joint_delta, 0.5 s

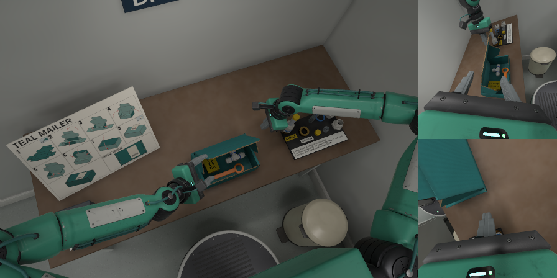R joints 102 50 -123 105 96 -57 -30, 571 -263 146, 4 16 -99, 98 -19 1, 0. L joints 116 39 -134 135 1 -20 61, 466 20 269, 35 -76 -54, -86 -3 -51, 64. Torso joints 700. Base. Camera 270 161 1163, 30 -19 -94, -36 -93 8

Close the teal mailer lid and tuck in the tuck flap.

R441295516334579410414501 L513484495494510512497500 B500500500
